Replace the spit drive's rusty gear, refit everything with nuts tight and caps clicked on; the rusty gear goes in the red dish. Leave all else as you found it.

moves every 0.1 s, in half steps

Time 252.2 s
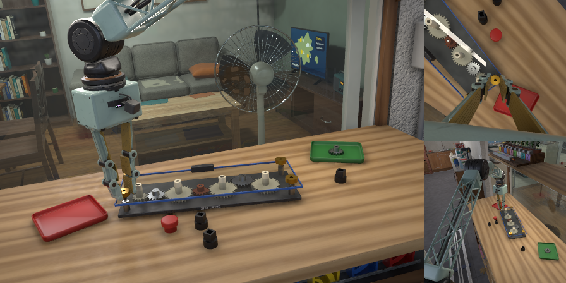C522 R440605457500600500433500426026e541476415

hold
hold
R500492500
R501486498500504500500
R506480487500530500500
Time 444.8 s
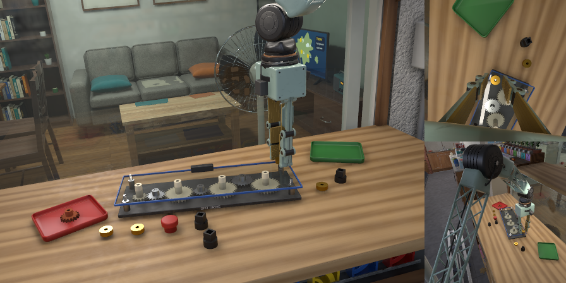C522 R539606490500600500530500405044e609452427

R500486500
R501472498500496500500
R507472493500470500500
R514484487500442500500
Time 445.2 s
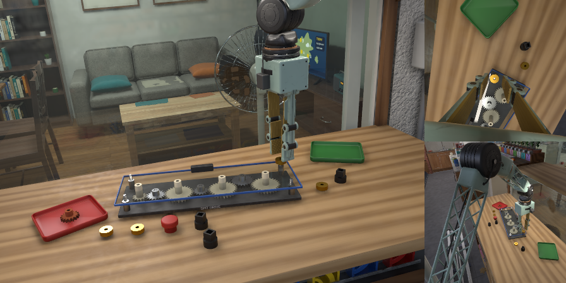C522 R540602489500600500544500410044e611450425

R521490480500428500500
R526490477500426500500
R532496471500424500500
R533500469498426499500
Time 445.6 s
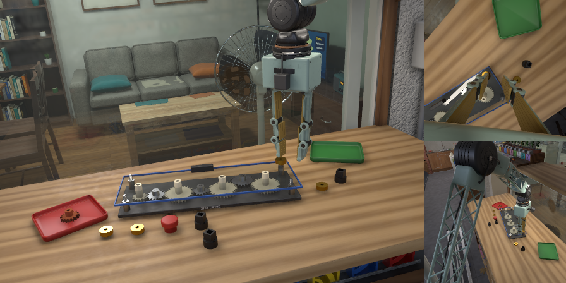C522 R546601484499600500584501446044e615446421

R536498466499426497500
R534500468499426497500
R536500466498426499500
R536502469498426499500
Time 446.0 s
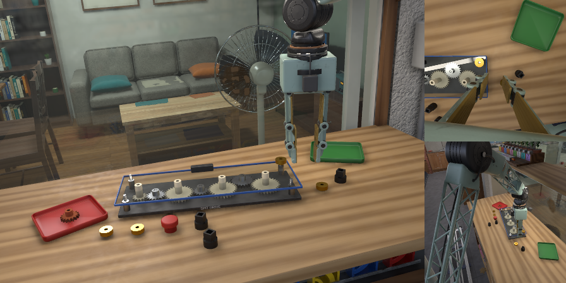C522 R553601477500600500600500498044e620442416

R534508468498426499500
R533512469498426499500
R527520475498424499500
R521526480499426497500
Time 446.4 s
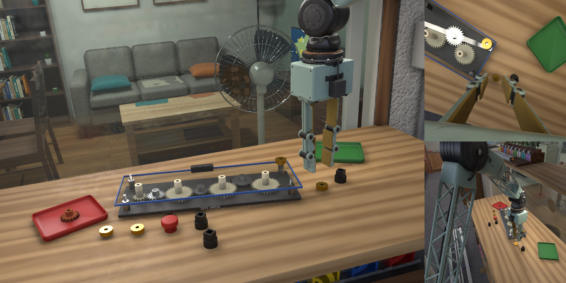C522 R560604471500600500586500551044e624439413

R514528487499426497500
R507526493498426499500
R504524498498426499500
R501520498500430500500
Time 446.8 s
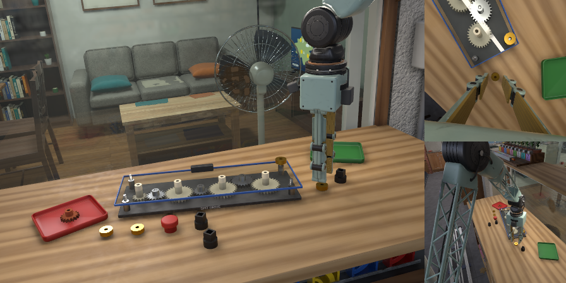C522 R561609470500600500547500588044e623440414

R500516500500456500500
R501510498
R500508500
R500504500
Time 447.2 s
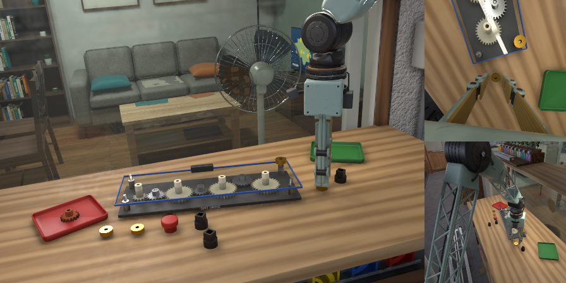C522 R561612470500600500535500594044e621441415

R500502500500500500500
R500500500
hold
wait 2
R500512500
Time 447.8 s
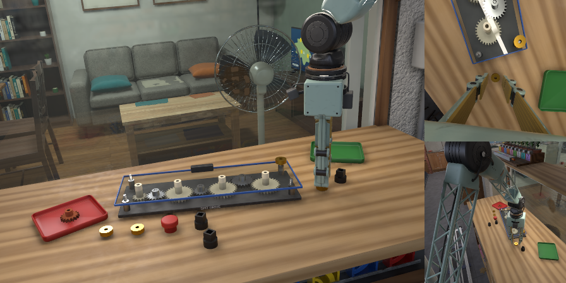C522 R561612470500600500535500594044e621441415

R500522500
R499526502
R500520500
R500514500
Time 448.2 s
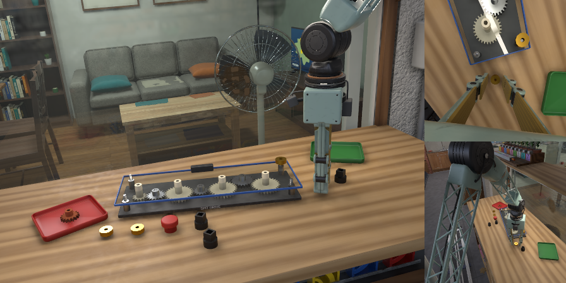C522 R561617470500600500535500594044e619443418

R500508500
hold
hold
R500500500500500500460
R500500500500500500460
